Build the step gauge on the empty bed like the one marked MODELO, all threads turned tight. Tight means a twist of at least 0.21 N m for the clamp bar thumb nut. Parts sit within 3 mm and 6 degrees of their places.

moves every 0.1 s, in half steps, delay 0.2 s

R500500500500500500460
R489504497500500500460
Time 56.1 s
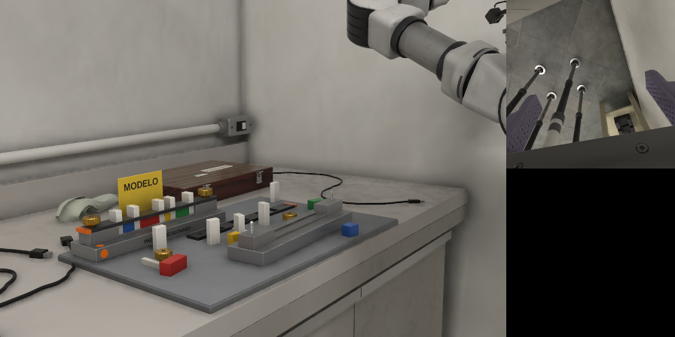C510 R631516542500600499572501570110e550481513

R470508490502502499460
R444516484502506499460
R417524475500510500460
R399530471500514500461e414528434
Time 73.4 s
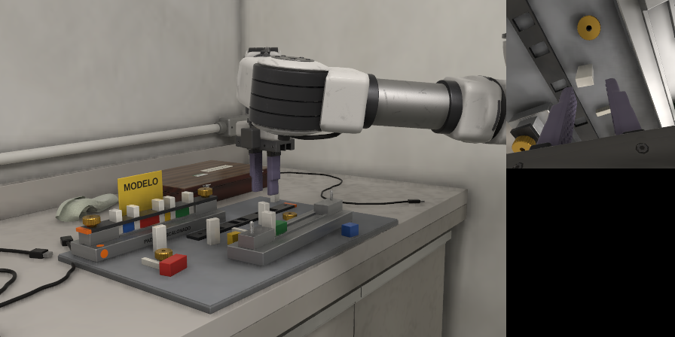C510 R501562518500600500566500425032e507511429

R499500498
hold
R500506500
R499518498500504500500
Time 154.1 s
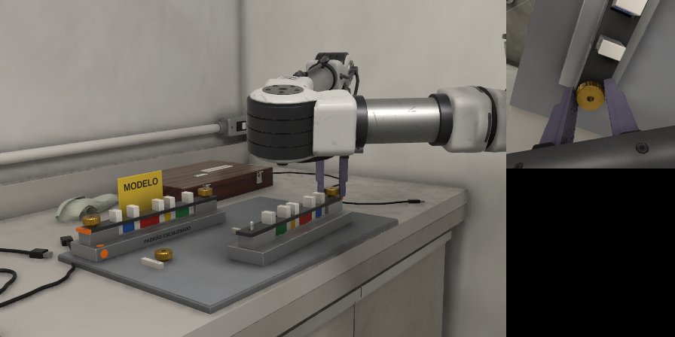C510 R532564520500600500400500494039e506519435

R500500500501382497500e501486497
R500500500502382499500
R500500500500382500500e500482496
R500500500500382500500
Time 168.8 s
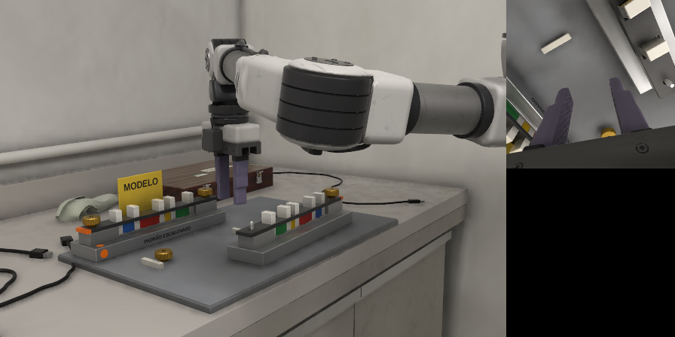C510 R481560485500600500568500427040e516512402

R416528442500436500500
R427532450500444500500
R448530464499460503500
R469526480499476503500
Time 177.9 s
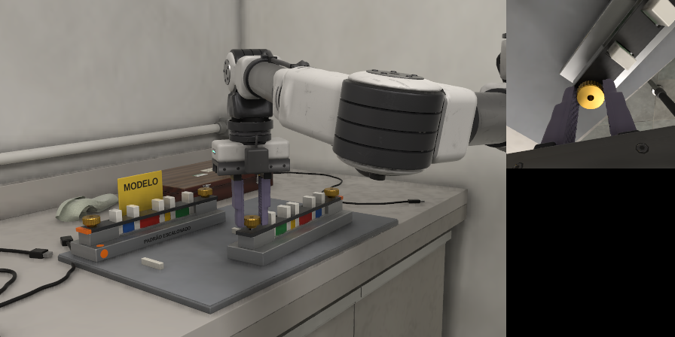C510 R495563468500600500600500505027e528515384

R499500498498614501500
R499500498498612501500e500504500
R499500498498612501500
R499500498498612501500e501510497
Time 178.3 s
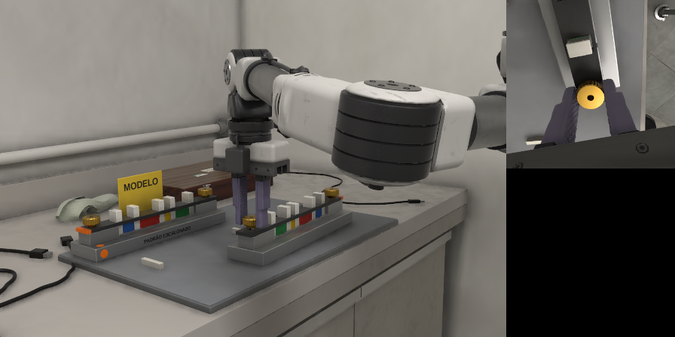C510 R495563468500600500570500428027e527517385

R499500498500612500500
R499500498500612500500e500506500
R499500498498612501500e501498497
R500500500498612501500e505472493
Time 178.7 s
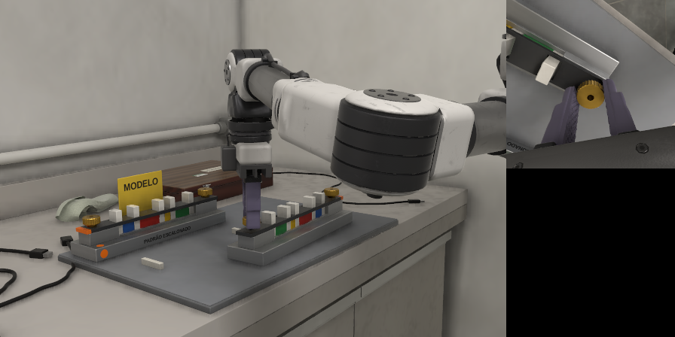C510 R495563468500600500493500400027e527519385

R499502498498612501500e504470495
R499502498498606501500
R499500498498566501500
hold
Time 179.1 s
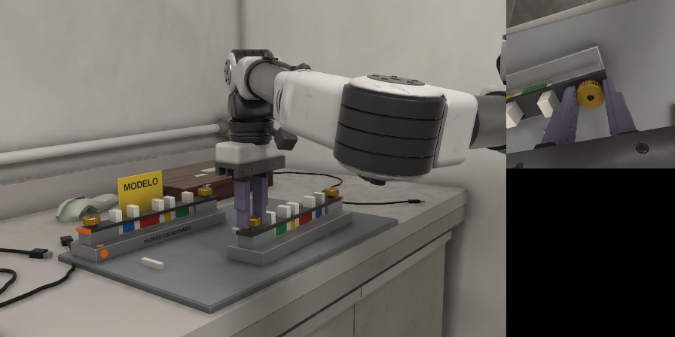C510 R495563468500600500422500438027e528516384

R500500500498504501500
hold
hold
R499502498500490500512
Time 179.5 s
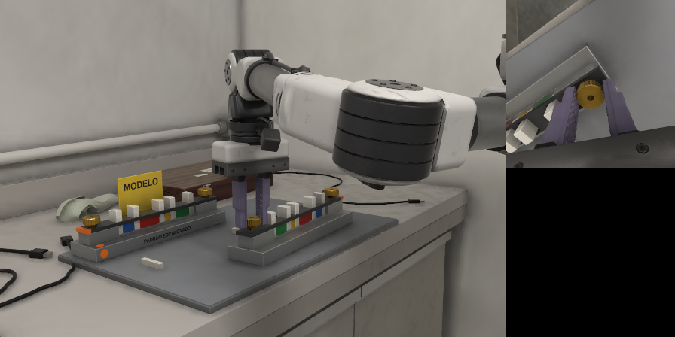C510 R495564468500600500415500447027e527517384

R499502498500474500500
R500502500500436500500e503488496
R500502500502400499500
R500500500502384499500e502486499
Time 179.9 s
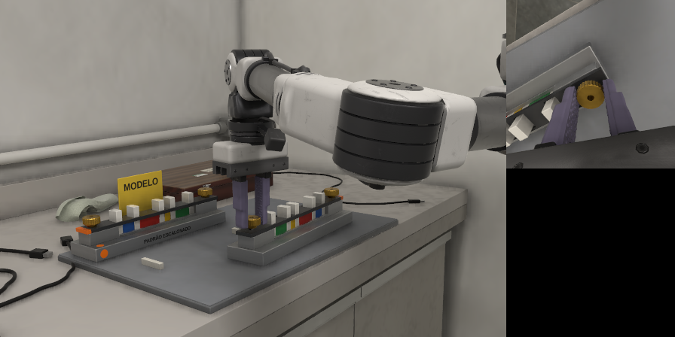C510 R495564468500600500431500428034e528516384

R500498500500382500500
R500500500500382500500e502482499
R500502500502382499500
R500500500502382499500e501486502
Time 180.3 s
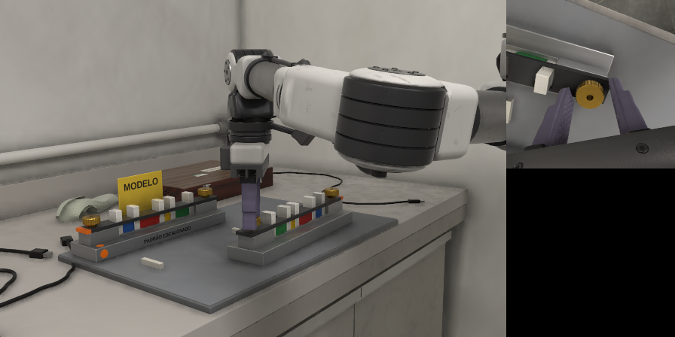C510 R495564467500600500511500401039e528513384

R500498500500382500500
R500500500500382500500e501482502
R500500500502382499500
R500500500502382499500e503482501
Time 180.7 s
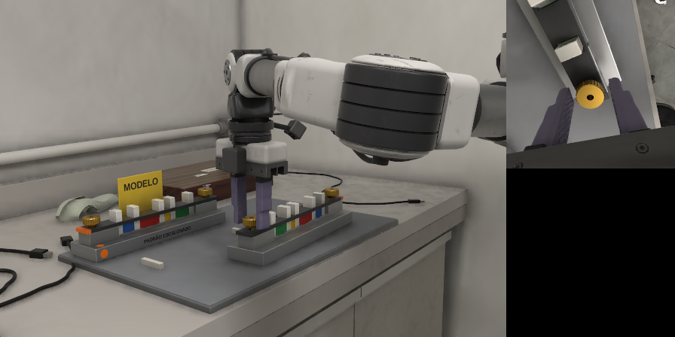C510 R495564467500600500584500446039e528510384

R500500500500382500500
R500500500500382500500e502476504
R500500500502382499500
R500500500502382499500e504480500
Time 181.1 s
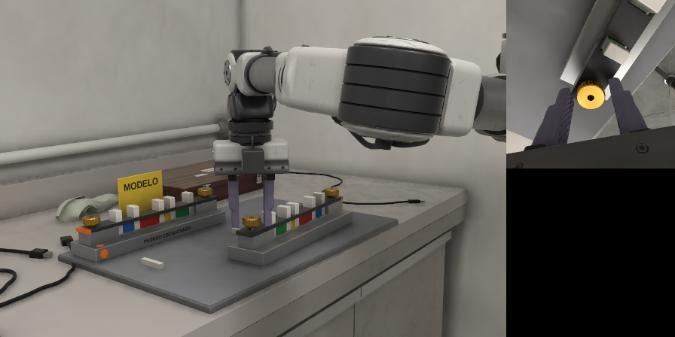C510 R495564467500600500595500532039e529506384

R500500500500382500500
R500500500500382500500e504474503
R501500502502384499500
R500500500502382499500e506472504
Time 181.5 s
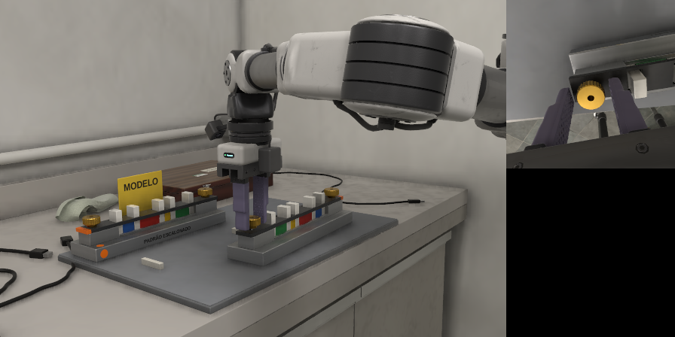C510 R495564467500600500535500594039e530501384

R500500500500382500500
R500500500500382500500e506470504
R500500500502382499500
R500500500502382499500e507470505
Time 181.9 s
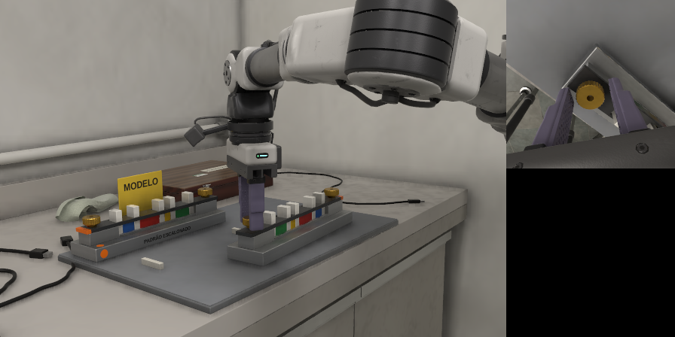C510 R495564467500600500449500586039e531495386

R500500500500390500461
R500500500500422500500
R501500502500458500500
R500500500501484502500
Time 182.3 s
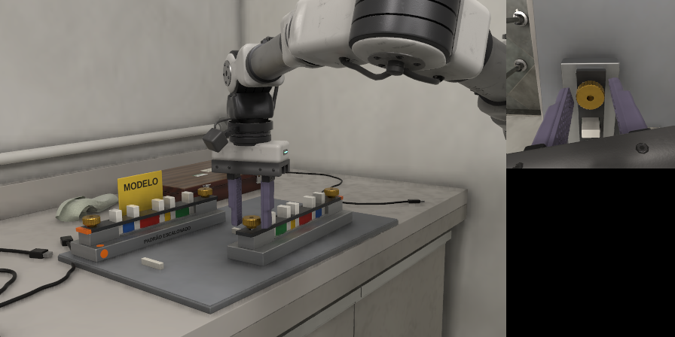C510 R495564467501600500404501527039e532490387

hold
R500500500500500500500
hold
hold
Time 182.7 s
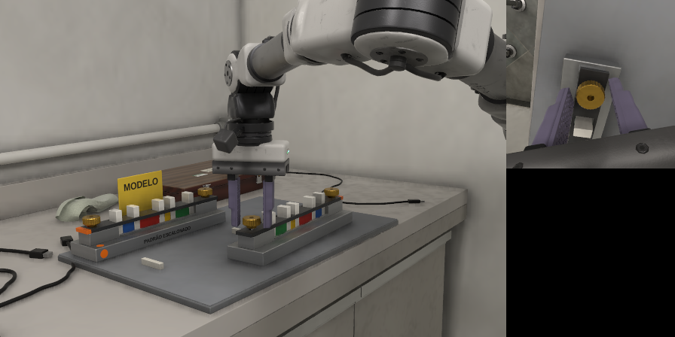C510 R495564467500600500402500520032e532489387

hold
R500500500500546500500e498508496
R500500500500594500500
R500500500500610500500e495528494
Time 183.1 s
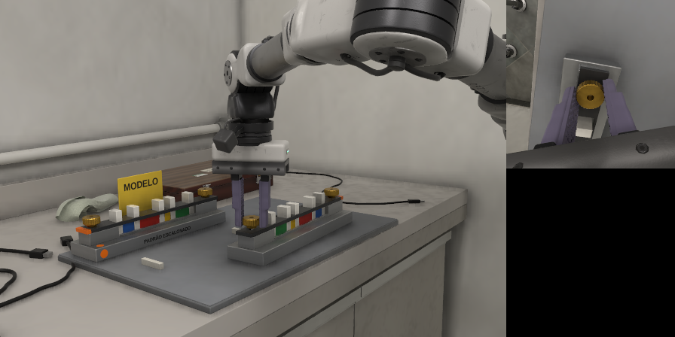C510 R495564467500600500406500533027e532490386

R500500500498612501500
R500500500498612501500e494526496
R500500500498612501500
R498500501498612501500e493526499
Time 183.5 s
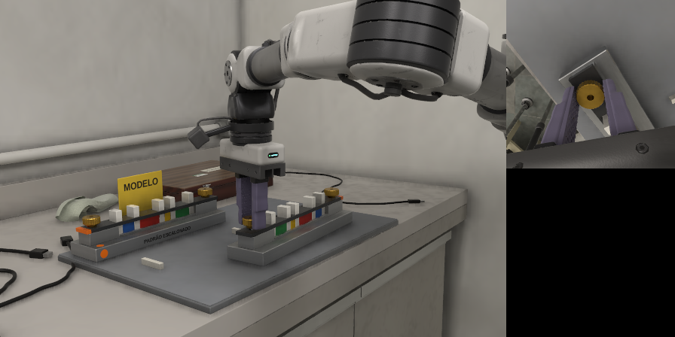C510 R495564467500600500461500592027e531496385

R498500501498612501500
R498500501500612500500e496522497
R498500501498612501500
R498500501498612501500e496516500
